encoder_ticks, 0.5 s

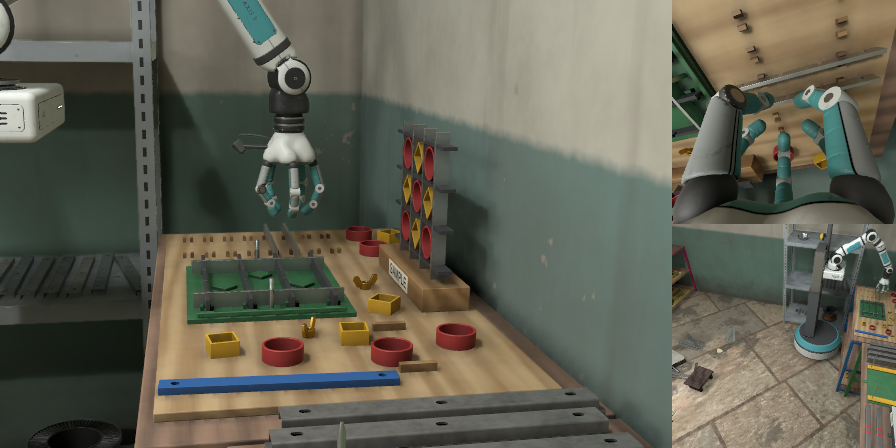R joints -11 45 100 0 35 -11, 593 103 99, 0 0 -100, 93 36 0, 48, tips 0 -32 147, 31 -10 147, 19 26 146, -19 26 147, -31 -10 146. Torso joints 791. Base. Camera 400 -1490 414, 17 96 -21, 98 -17 1
1926,2558,3190,2053,2441,1925,48,0,-32,147,31,-10,147,19,26,146,-19,26,147,-31,-10,146,791,0,0,2048

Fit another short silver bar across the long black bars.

1890,2635,3118,2049,2437,1804,48,0,-32,147,31,-9,146,18,25,146,-18,26,147,-31,-10,146,791,0,0,2048
